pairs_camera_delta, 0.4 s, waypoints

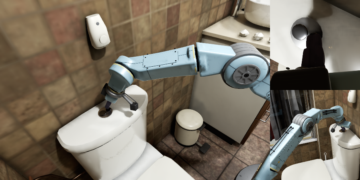R -109 60 650, -39 62 68, 24 -64 73, 0. Base. Camera 1255, -9 -76 -65

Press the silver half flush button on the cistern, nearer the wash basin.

position x=+2 y=+15 z=+14 rotation rx=+0.1 ry=-0.1 rz=+0.3 grip=+1 | base forward=+0 left=+0 turn_left=+0.0
